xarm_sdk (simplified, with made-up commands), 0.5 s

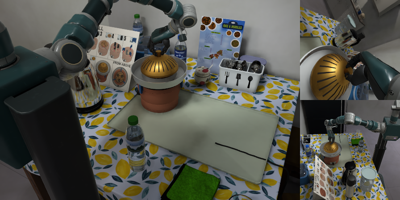R 120 -671 286, 25 -19 -95, 80 60 9, 15, tips 15 31 123, 24 59 124, 6 65 125, -10 43 56, -22 41 51. Base. Camera -560 183 845, 53 -60 -60, -77 -63 -4
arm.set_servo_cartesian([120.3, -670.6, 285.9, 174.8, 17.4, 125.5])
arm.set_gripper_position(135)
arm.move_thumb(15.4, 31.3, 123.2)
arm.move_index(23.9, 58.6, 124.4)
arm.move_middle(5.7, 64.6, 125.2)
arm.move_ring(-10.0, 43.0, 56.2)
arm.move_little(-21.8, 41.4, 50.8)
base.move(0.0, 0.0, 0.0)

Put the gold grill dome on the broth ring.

arm.set_servo_cartesian([120.1, -670.6, 279.3, 173.2, 18.6, 125.1])
arm.set_gripper_position(4)
arm.move_thumb(15.4, 53.3, 115.2)
arm.move_index(21.7, 47.4, 119.9)
arm.move_middle(5.4, 49.6, 118.3)
arm.move_ring(-10.1, 43.2, 56.1)
arm.move_little(-21.4, 41.4, 50.8)
base.move(-0.1, 0.0, 0.0)
